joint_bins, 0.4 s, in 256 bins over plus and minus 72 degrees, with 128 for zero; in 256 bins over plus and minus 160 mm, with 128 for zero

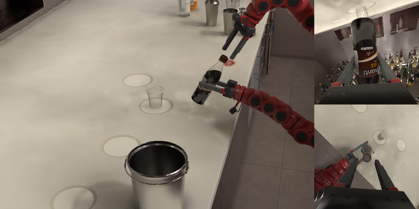R joints -37 34 -12 9 2 -36 153, 505 407 290, 28 41 -87, 96 -6 28, 51. L joints 32 -1 1 32 -13 -8 4, 565 485 151, 79 59 18, -61 77 17, 59. Torso joints 627. Camera -904 1439 1028, 78 -39 -49, -47 -88 -5

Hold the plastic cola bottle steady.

127 127 129 127 127 130 130 163 128 128 128 128 128 128 128 173 128
